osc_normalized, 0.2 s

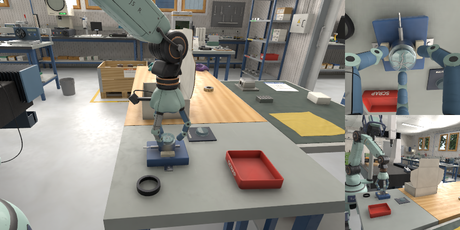R 397 162 71, 0 0 -100, 65 76 0, 54, tips 0 -34 146, 31 18 146, -31 18 146. Base. Camera 295 -351 376, 20 89 -41, 98 -21 2

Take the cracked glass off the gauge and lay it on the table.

[0.000, 0.000, 0.000, 0.000, 0.000, 0.000, 0.35, 0.000, 0.020, 0.001, -0.019, -0.011, 0.000, 0.014, -0.007, 0.000, 0.000, 0.000, 0.000]
